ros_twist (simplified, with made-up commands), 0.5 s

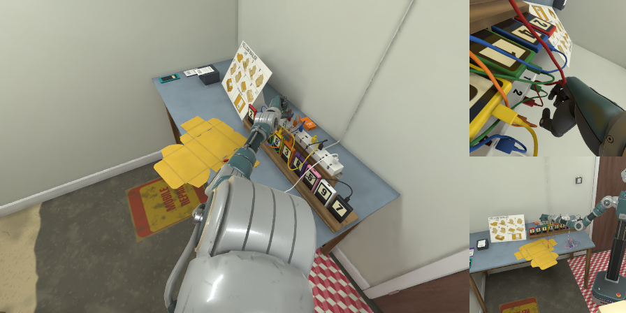R -36 -880 1016, -80 -53 -29, 55 -84 0, 9, tips 17 31 107, 17 68 109, 6 43 74, -10 40 66, -21 39 60. Base. Head -80 49. Camera 65 -86 1590, 12 -64 -76, -98 -18 0

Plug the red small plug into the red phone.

twist: {linear: {x: 0.052, y: 0.035, z: 0.101}, angular: {x: 0.39, y: -0.61, z: 0.00}}
gripper: {position: 0.007}
thumb: {thumb_x: 0.000, thumb_y: 0.000, thumb_z: 0.000}
index: {index_x: 0.002, index_y: -0.006, index_z: -0.002}
middle: {middle_x: 0.000, middle_y: 0.000, middle_z: 0.000}
ring: {ring_x: 0.000, ring_y: 0.000, ring_z: 0.000}
little: {little_x: 0.000, little_y: 0.000, little_z: 0.000}
cmd_vel: {linear: {x: 0.000, y: 0.000}, angular: {z: 0.000}}
head: {pan: 0.00, tilt: 0.00}
